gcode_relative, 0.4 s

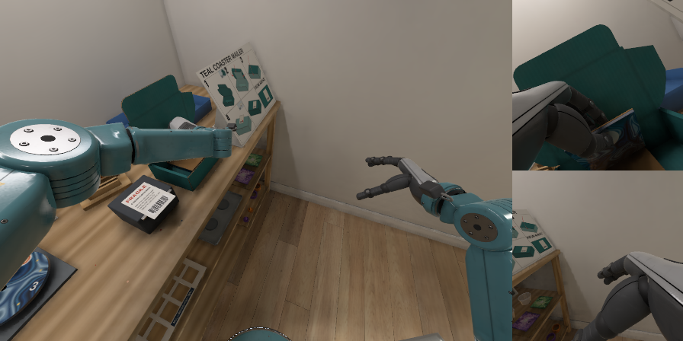R 446 -335 126, 53 50 -69, 78 -61 15, 96, tips 15 -12 123, 21 106 124, 4 106 125. L 710 155 109, 54 32 -78, -40 -71 -57, 5, tips 16 -35 125, 24 -55 125, 3 -55 125. Base. Camera 180 -12 483, 68 -10 -73, -14 -99 0

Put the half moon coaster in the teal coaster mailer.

T2 G91 G1 X-4.1 Y-7.3 Z-11.4 A-4.0 B4.1 C0.4 S20.9
T2 M100 (thumb) -1.2 11.0 -0.6
T2 M100 (index) -1.4 -10.7 0.8
T2 M100 (middle) -0.2 -8.8 0.2
